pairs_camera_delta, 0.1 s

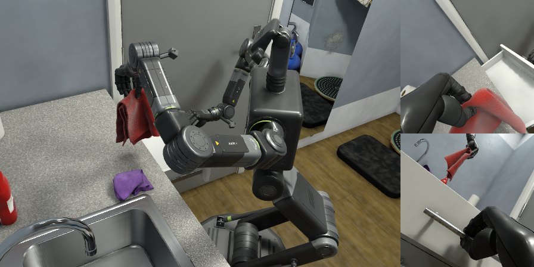R -64 -15 1781, -75 67 -1, -41 -47 -78, 0, tips 15 39 123, 20 46 123, 4 45 121, -13 46 121, -28 53 110. L -210 -131 1291, -9 76 64, 51 59 -63, 3, tips 18 -33 124, 22 -52 126, 4 -51 127, -13 -47 122, -28 -49 110. Base. Camera 1920, 9 -77 -64

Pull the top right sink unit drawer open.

R: position x=+1 y=-6 z=-3 rotation rx=-0.5 ry=+0.2 rz=+0.2 thumb thumb_x=+6 thumb_y=+39 thumb_z=-23 index index_x=-2 index_y=-17 index_z=-10 middle middle_x=+1 middle_y=-2 middle_z=-2 ring ring_x=+1 ring_y=-1 ring_z=+0 little little_x=+2 little_y=-5 little_z=-2 | L: position x=+15 y=-7 z=+27 rotation rx=+0.0 ry=+0.0 rz=+0.1 grip=-3 thumb thumb_x=+4 thumb_y=-45 thumb_z=-25 index index_x=-4 index_y=+29 index_z=-16 middle middle_x=+2 middle_y=+16 middle_z=-10 ring ring_x=+0 ring_y=+0 ring_z=+0 little little_x=+0 little_y=+0 little_z=+0 | base forward=+0 left=+0 turn_left=+0.0
